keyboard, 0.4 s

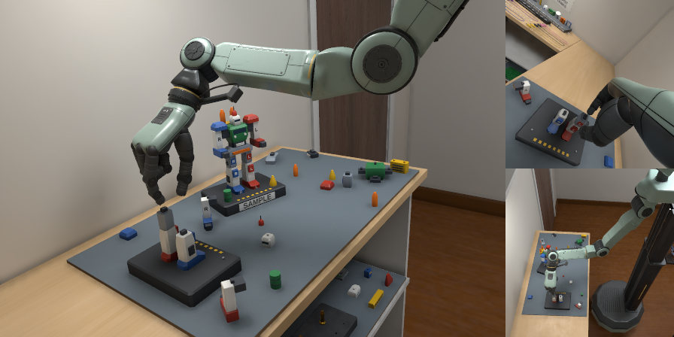R -182 306 706, -3 100 -4, -68 -5 -73, 16, tips 20 32 148, 20 81 149, 8 54 76, -14 52 68. Base. Camera 476, -3 36 93, 100 8 0

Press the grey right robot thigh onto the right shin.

> d73 f8 w57 k3 e11 l3 z6 index 1 0 1 middle -1 0 10 ring 1 -1 9
